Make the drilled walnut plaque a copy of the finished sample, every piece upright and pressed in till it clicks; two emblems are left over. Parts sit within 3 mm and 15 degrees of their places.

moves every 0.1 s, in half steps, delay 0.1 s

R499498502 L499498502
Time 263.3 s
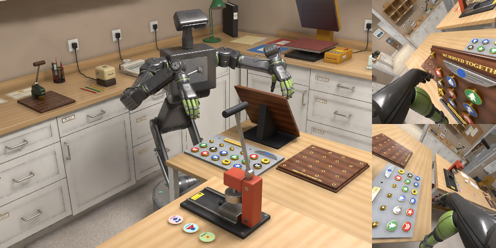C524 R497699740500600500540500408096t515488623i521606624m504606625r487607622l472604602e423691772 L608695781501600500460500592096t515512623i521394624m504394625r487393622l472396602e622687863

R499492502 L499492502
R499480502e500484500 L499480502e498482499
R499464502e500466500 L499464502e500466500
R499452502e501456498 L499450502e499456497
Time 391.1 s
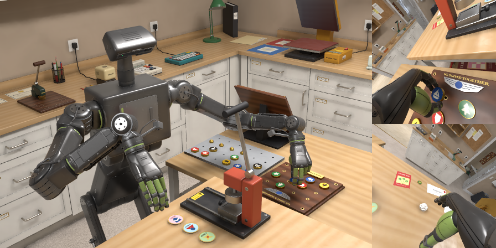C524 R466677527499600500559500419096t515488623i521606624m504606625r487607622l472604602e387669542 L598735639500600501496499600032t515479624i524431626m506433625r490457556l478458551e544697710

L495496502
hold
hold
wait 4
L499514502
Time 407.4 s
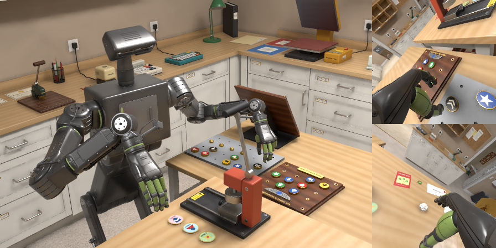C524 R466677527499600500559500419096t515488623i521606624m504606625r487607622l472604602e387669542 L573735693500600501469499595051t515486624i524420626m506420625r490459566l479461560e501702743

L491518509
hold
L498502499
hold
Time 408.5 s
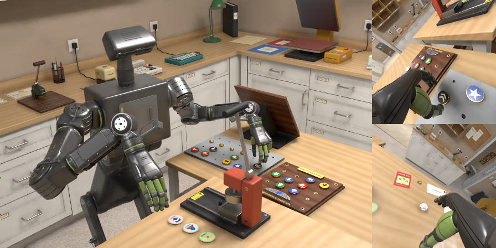C524 R466677527499600500559500419096t515488623i521606624m504606625r487607622l472604602e387669542 L570739696500600501466499594051t515486624i524420626m506420625r490459566l479461560e495703743

L499528502
L499532502499498502500
L498528499
L498522499
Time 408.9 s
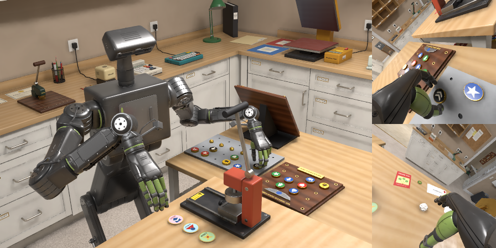C524 R466677527499600500559500419096t515488623i521606624m504606625r487607622l472604602e387669542 L570745697499600501466499594051t515486624i524420626m506420625r490459566l479461560e495705742

L500516500
L499508502
L497502501
hold
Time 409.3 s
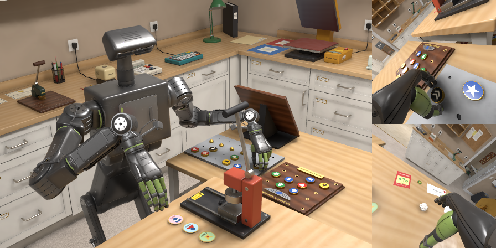C524 R466677527499600500559500419096t515488623i521606624m504606625r487607622l472604602e387669542 L570749696499600500465500594051t515486624i524420626m506420625r490459566l479461560e494706741

Lt500499500
hold
Lt500494500i500506500m500506500
Lt500488500i500512500m500512500
Li500512500
Lt500488500i500506500
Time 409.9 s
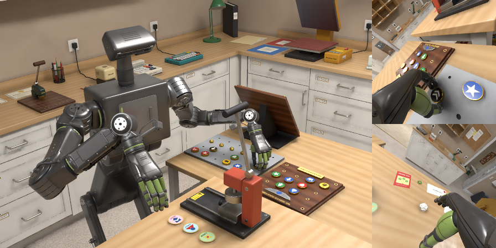C524 R466677527499600500559500419096t515488623i521606624m504606625r487607622l472604602e387669542 L570748696499600500465499594038t514482625i524428626m506429625r490459566l479461560e494706741

Lt501500500m501500500
Lt501494499i499503499m500502499l500500499
Lt501489497i499506498m500505498r500500497l500500497
Lt502485497i499507498m499507498l501500497
Lr500500497
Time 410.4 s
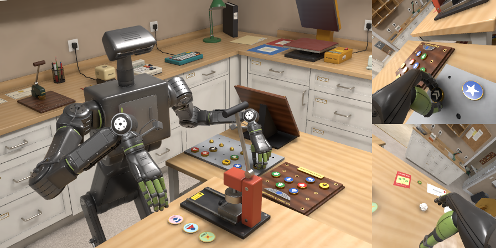C524 R466677527499600500559500419096t515488623i521606624m504606625r487607622l472604602e387669542 L570748697499600501465499594034t515480625i524431625m506431625r490459565l478461558e494706741

Lt501484497i499507499r500500497l501499498
L498500499l501499498
L498490499r500500497l500500498
L498478499m500506498r500500497l500500498
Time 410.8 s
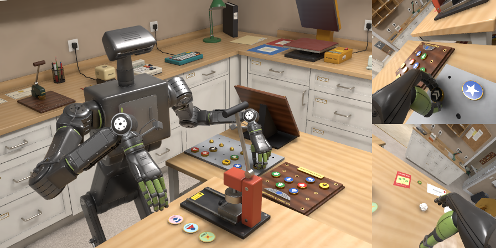C524 R466677527499600500559500419096t515488623i521606624m504606625r487607622l472604602e387669542 L570749697499600501465499594033t515479624i524432625m506432625r490459561l479460555e494706741

L501462498
L504452493i499508498r500499497l500499498
L521450471500502500500
L546452443
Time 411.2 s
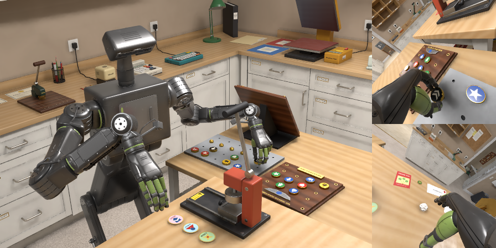C524 R466677527499600500559500419096t515488623i521606624m504606625r487607622l472604602e387669542 L571740695499600501465499594032t515479624i524431626m506432625r490459557l479459553e496704743

L566464418500502500500r499499499l500499499
L578478402500502500500
L584488396500502500500
L584492396498502499500
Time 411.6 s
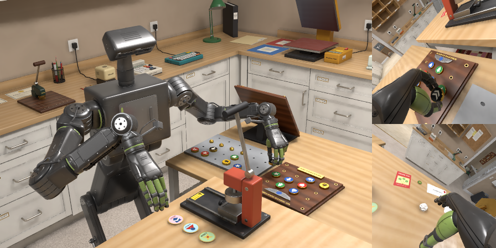C524 R466677527499600500559500419096t515488623i521606624m504606625r487607622l472604602e387669542 L586734676499600501467499594032t514479624i524432626m506432625r490458556l478458551e515701738

L582494399499502497500
L577494403499502497500
L571494409
L566498415
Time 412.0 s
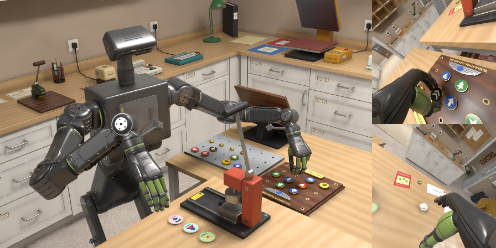C524 R466677527499600500559500419096t515488623i521606624m504606625r487607622l472604602e387669542 L604734655498600501469498595032t514479624i524432626m506432625r490458556l478458551e538694723

L561498424497502496500
L551500433
L538500448
L519502467
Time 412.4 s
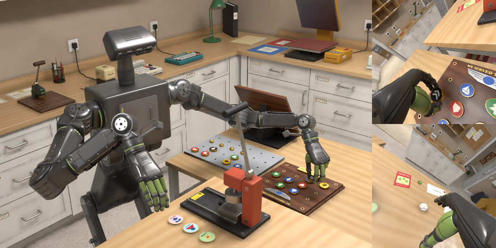C524 R466677527499600500559500419096t515488623i521606624m504606625r487607622l472604602e387669542 L617734640499600501470499595032t514479624i524432626m506432625r490458556l478458551e549692704

L505500482
hold
L498498499
L498498499
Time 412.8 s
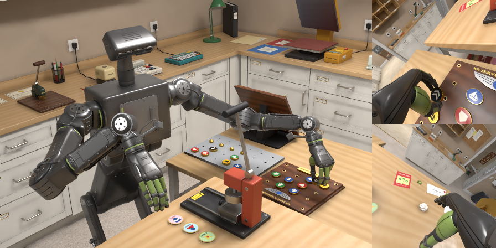C524 R466677527499600500559500419096t515488623i521606624m504606625r487607622l472604602e387669542 L619735637500600501470499595032t514479624i524432626m506432625r490458556l478458551e551692698

hold
hold
hold
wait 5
L498514503
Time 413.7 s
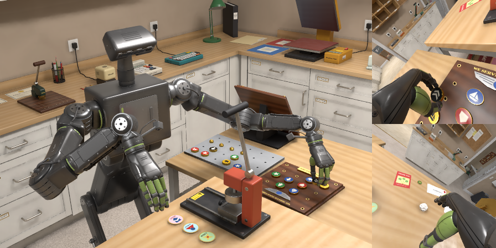C524 R466677527499600500559500419096t515488623i521606624m504606625r487607622l472604602e387669542 L620735636500600500470500595032t514479624i524432626m506432625r490458556l478458551e551692698

L498530503
L498536503
L499532502
L499526502
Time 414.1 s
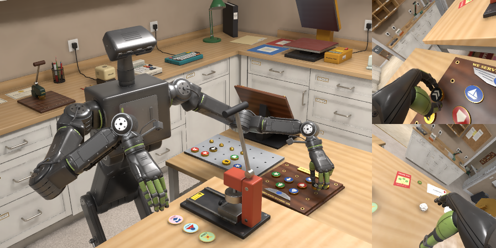C524 R466677527499600500559500419096t515488623i521606624m504606625r487607622l472604602e387669542 L620741637500600500470500595032t514479624i524432626m506432625r490458556l478458551e550693697

L497518501
L497512501
L497508501
hold
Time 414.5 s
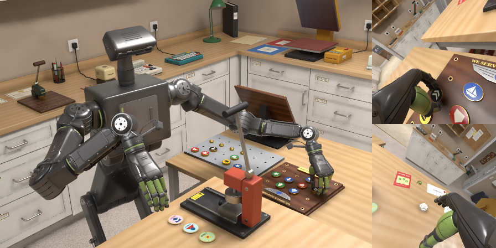C524 R466677527499600500559500419096t515488623i521606624m504606625r487607622l472604602e387669542 L620745637500600500470500595032t515479624i524432625m506432625r490458556l478458551e549695695

L497504501502500501500t500485497r500499499
hold
hold
L496498503
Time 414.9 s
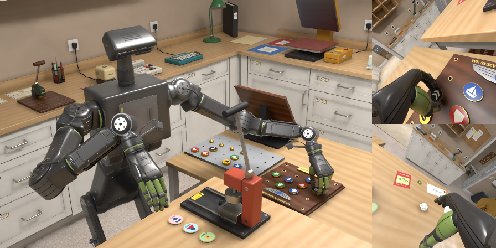C524 R466677527499600500559500419096t515488623i521606624m504606625r487607622l472604602e387669542 L620745637500600501470499595032t514479624i524432625m506432625r490457556l478458551e549695695

L498494503
L499492502
hold
hold
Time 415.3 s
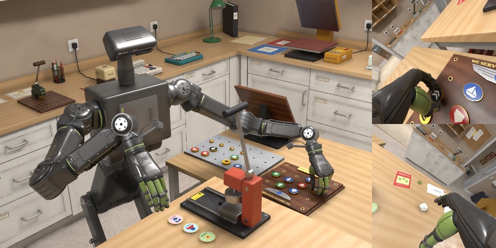C524 R466677527499600500559500419096t515488623i521606624m504606625r487607622l472604602e387669542 L620745637499600501470499595032t514479624i524432625m506432625r490457556l478458551e549695695

hold
hold
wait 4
L497496501500498500500
L498498499500496500500
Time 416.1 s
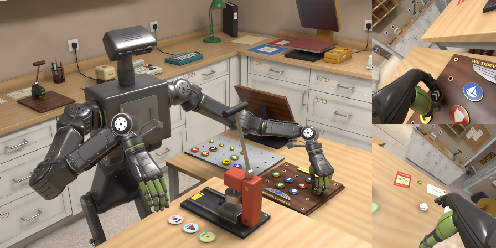C524 R466677527499600500559500419096t515488623i521606624m504606625r487607622l472604602e387669542 L620745637500600501470499595032t513479624i524432625m506432625r490457556l478458551e549694695

L498500499
L497504498
L497506501t502485497
L497508501
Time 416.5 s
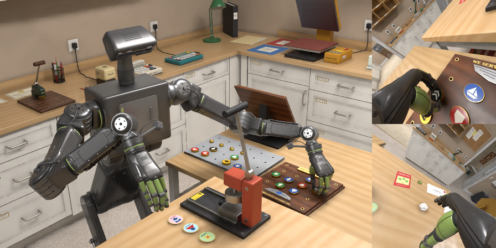C524 R466677527499600500559500419096t515488623i521606624m504606625r487607622l472604602e387669542 L620745637500600501468499595032t513479624i524432625m506432625r490457556l478458551e549695695

L497510501
hold
L496510500
hold
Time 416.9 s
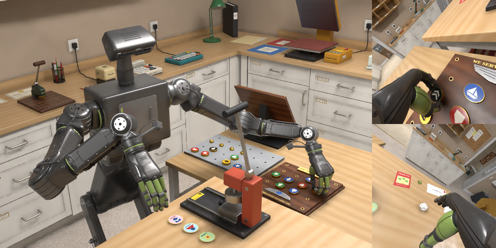C524 R465677527500600500559500419096t515488623i521606624m504606625r487607622l472604602e387669542 L620745637500600500468499595032t514479624i524432625m506432625r490457556l478458551e549695695

hold
L497510501
hold
L496508503
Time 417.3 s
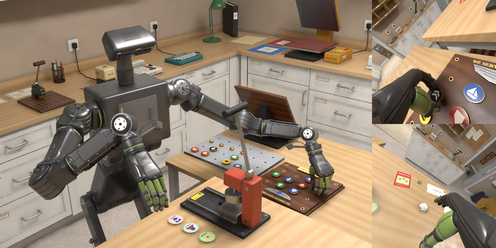C524 R466677527499600500559500419096t515488623i521606624m504606625r487607622l472604602e387669542 L620745637500600501468499595032t514480624i524432625m506432624r490457556l478458551e549695694

L497506501
L497504501
L496504500
hold
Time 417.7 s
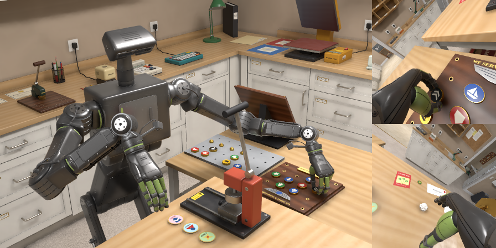C524 R466677527499600500559500419096t515488623i521606624m504606625r487607622l472604602e387669542 L620745637500600501468499595032t514480624i524432625m506432624r490457556l478458551e549695694

L496502503
hold
L497500498
L494498499
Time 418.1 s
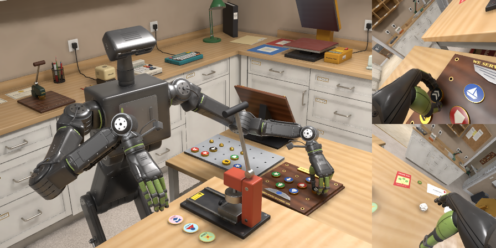C524 R466677527499600500559500419096t515488623i521606624m504606625r487607622l472604602e387669542 L620745637500600501468499595032t514480624i524432625m506432624r490457556l478458551e549695695

L496498500
L497496501t503484497m500505499
L496496503
hold
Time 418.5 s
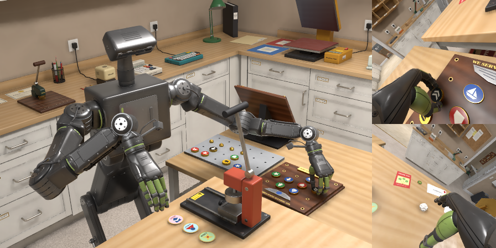C524 R466677527499600500559500419096t515488623i521606624m504606625r487607622l472604602e387669542 L620745637499600501468499595032t514479624i524432625m506432625r490457556l478458551e549695695

L497498501
L497500501
L497502501
L497502501
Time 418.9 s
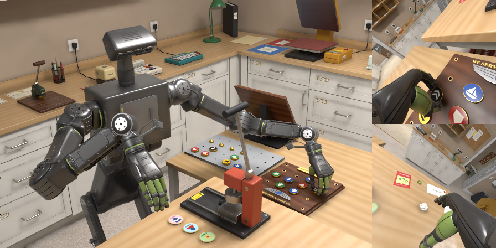C524 R466677527499600500559500419096t515488623i521606624m504606625r487607622l472604602e387669542 L620746637499600501468499595032t515479624i524432625m506432625r490457556l478458551e549695695

L497500501
L497500501498500499500
L497502501
L497502501498500499500
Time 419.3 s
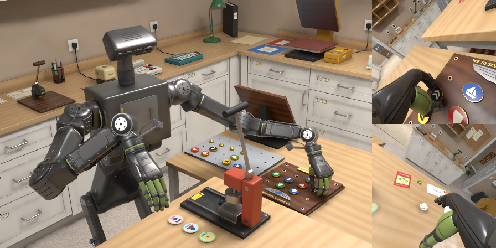C524 R466677527499600500559500419096t515488623i521606624m504606625r487607622l472604602e387669542 L620747637500600500468500595032t515479624i524432625m506432625r490457556l478458551e549695695

L497502501498500499500
L497504501497500501500
L497506501497500501500t500485497m500506498
hold
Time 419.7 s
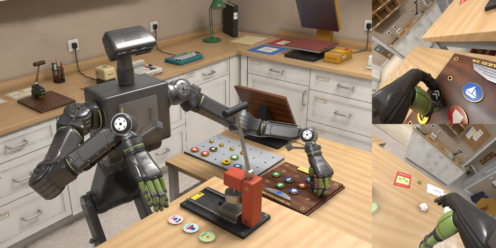C524 R466677527499600500559500419096t515488623i521606624m504606625r487607622l472604602e387669542 L620747637500600498468502595032t515479624i524432625m506432625r490457556l478458551e549696695

hold
L497504501
hold
L499498502
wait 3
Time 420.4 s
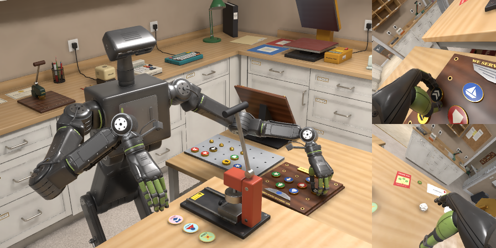C524 R466677527499600500559500419096t515488623i521606624m504606625r487607622l472604602e387669542 L620747637499600498468501595032t515479624i524432625m506432625r490457556l478458551e549696695

hold
Li499507498
Lt500493499i500503499m500503499
Lt500501500i500499500m500499500
Lt500502500i500498500m500498500
Lt500504500i500496500m500496500
Lt500506500i500491500m500492500r500501502l500501502
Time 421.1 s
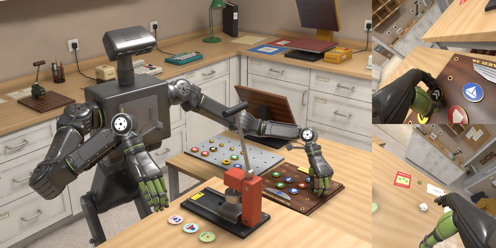C524 R466677527499600500559500419096t515488623i521606624m504606625r487607622l472604602e387669542 L620747637500600498468502595036t515481624i524430625m506430625r490457556l478458551e549696695

Lt500506500i500493500r500501503l501502503
Lt500506500r500502507l501502506
Lr500500505l500500504
L497492501r500500503l500500503
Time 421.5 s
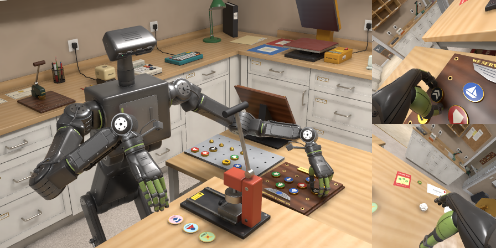C524 R466677527499600500559500419096t515488623i521606624m504606625r487607622l472604602e387669542 L620747637499600498468502595049t515486624i524422625m506423625r490459561l479460556e549696695

L497484501r500500502l500500502
L496478503t500497500r500500502
L494478506r500500502
L490484517502500501500t500496500r500500502l501500501
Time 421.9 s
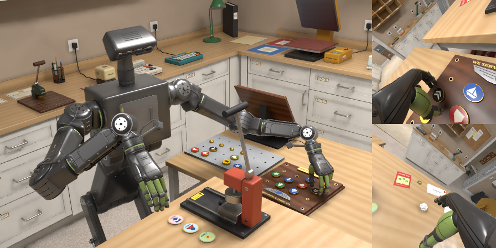C524 R466677527499600500559500419096t515488623i521606624m504606625r487607622l472604602e387669542 L620744637500600498468502595049t515487624i524422625m506422625r490459564l478460558e549695696

L487492532503500502500
L487498532504500500500r500501501l500501501
L489502524504500500500l500501501
L492506514
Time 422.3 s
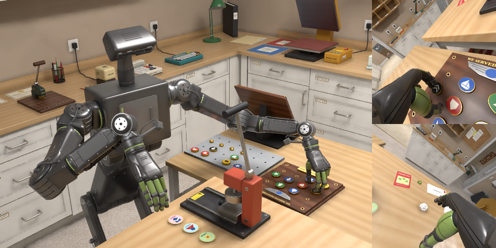C524 R466677527499600500559500419096t515488623i521606624m504606625r487607622l472604602e387669542 L618743643499600501468499595047t515484624i524422625m506422625r490460566l479461559e548695702

L497508505
L497510501
L497514501i499500500
L497518501
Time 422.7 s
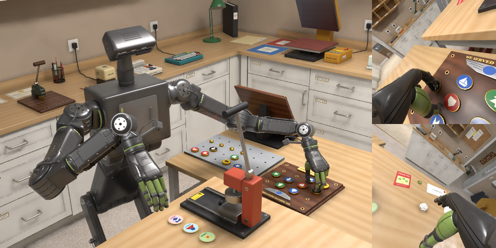C524 R466677527499600500559500419096t515488623i521606624m504606625r487607622l472604602e387669542 L617744644499600501468499595046t515484624i524423625m506423625r490460566l478461560e547695703

L496522503
L496524503m500498501
Lm500497502
Li499498501
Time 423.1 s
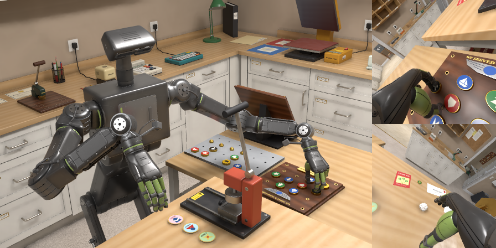C524 R465677527500600500559500419096t515488623i521606624m504606625r487607622l472604602e387669542 L617745643500600499468501595044t515484624i524425625m506425624r490460566l478461560e547696702

Li499497501m501496502
L497520505t500501500i499496501m501494502
L497512505t500502500i499493501m501492502
L498498503i499493501m501491502
L496482503i499493501m500492502
L494464503i500497500m500493501
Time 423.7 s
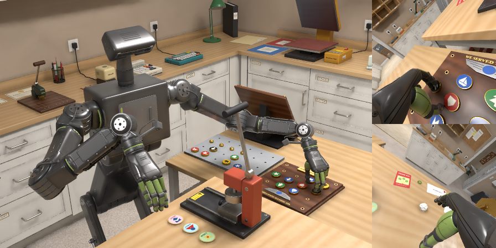C524 R466677527499600500559500419096t515488623i521606624m504606625r487607622l472604602e387669542 L617744644499600500468499595049t515485624i523420626m507422625r490460566l478461560e547695703

L475456520502502501500i501502499m500501499
L449458542500504500500i501503499m500504499
L426468559500508500500e457508581
L411478574500512500500i500501500e439520580
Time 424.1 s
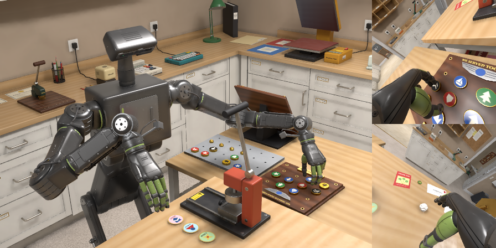C524 R466677527499600500559500419096t515488623i521606624m504606625r487607622l472604602e387669542 L612737648499600501469498595052t515486624i524419625m507418626r490460566l479461560e545693712

L404490582500512500500e427522581
L403494583500512500500e420520574
L401496582501512503500
L403498583501512503500
